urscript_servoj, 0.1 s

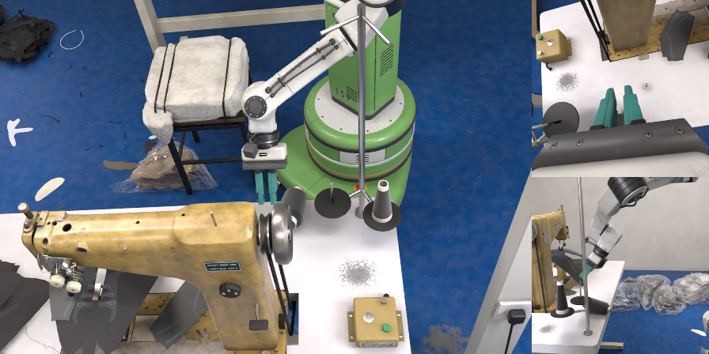R joints -105 82 125 120 -22 -56 92, 605 329 167, 44 41 -80, 68 -73 0, 16. Torso joints 573. Camera 1032 990 1230, -34 -52 -78, -73 67 -13
servoj([-1.8338, 1.4340, 2.1885, 2.0940, -0.3837, -0.9792, 1.6066])
rq_move(212)
set_torso([0.573])

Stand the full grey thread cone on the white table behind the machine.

servoj([-1.9593, 1.4137, 2.2902, 2.1365, -0.2232, -0.8946, 1.6150])
rq_move(103)
